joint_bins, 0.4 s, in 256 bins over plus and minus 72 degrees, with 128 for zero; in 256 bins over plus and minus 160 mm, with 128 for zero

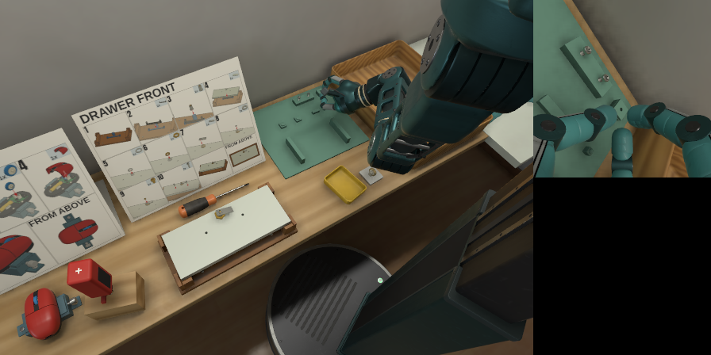R joints 72 15 71 46 -91 -4, 381 -387 67, 75 -38 -54, -15 -89 42, 12, tips 0 -14 153, 12 7 152, -12 7 152. Torso joints 720. Base. Camera 103 384 831, 28 -45 -85, -82 -57 3

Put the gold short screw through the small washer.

128 130 122 128 131 125 20 128 128 128 128 128 128 128 128 128 128 128 128 128
